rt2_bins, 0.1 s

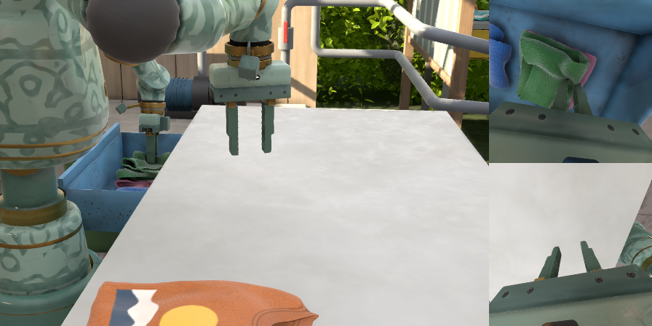R 353 -275 974, 1 0 -100, -100 0 -1, 39. L 259 520 696, -7 -19 -98, 31 93 -21, 13. Base. Camera 149 -1185 1269, 20 92 -33, 98 -21 0

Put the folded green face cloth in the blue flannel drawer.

0 128 128 128 128 128 128 166 128 129 128 131 127 128 190 128 128 128
